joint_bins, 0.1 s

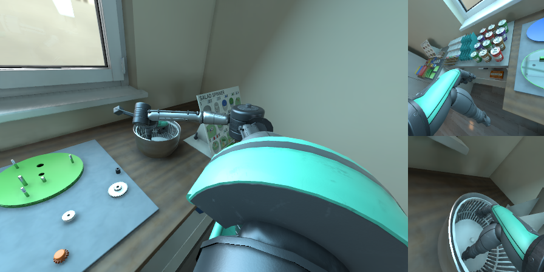R joints 81 78 -80 100 38 -87 103, 517 -533 52, 6 -14 -99, 25 -95 16, 96, tips 15 -9 124, 23 102 125, 7 102 125, -10 40 66, -21 39 60. L joints 0 61 45 135 56 -108 43, 388 429 212, 0 0 -100, -86 -51 1, 96, tips 15 12 123, 21 -106 124, 4 -106 125, -13 -107 122, -28 -104 102. Torso joints 183. Base. Head -65 28. Camera 129 -83 467, 27 -80 -54, -89 -42 18

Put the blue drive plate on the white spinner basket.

130 130 131 132 130 123 126 255 128 128 128 128 128 128 128 128 128 128 128 128 128 128 128 128 128 128 128 128 128 128 255 128 128 128 128 128 128 128 128 128 128 128 128 128 128 128 128 128 128 128 128 128
